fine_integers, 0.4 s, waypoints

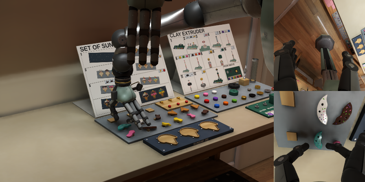R 523 -441 43, -5 4 -100, -78 63 6, 43, tips 0 -37 135, 23 102 129, 0 24 131, -23 102 129. L 449 185 507, 0 0 -100, 0 -100 0, 126, tips 0 76 145, 23 -74 147, 0 -74 147, -23 -74 147. Base. Camera 434 1120 765, 3 -93 -36, -100 -4 4
52289,-44118,4280,13403,-28100,-819,4285,0,-3682,13530,2303,10238,12944,0,2373,13089,-2303,10241,12914,44905,18541,50713,-31403,-22,38,12610,0,7574,14486,2303,-7403,14656,0,-7403,14656,-2303,-7403,14656,0,0,0

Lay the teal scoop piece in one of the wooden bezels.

52249,-44129,4284,13335,-28117,-899,2842,0,-2465,12917,2303,10243,12964,0,2089,13086,-2303,10203,12929,44870,18536,50723,-31408,-27,39,12610,0,7574,14486,2303,-7403,14656,0,-7403,14656,-2303,-7403,14656,2,1,4
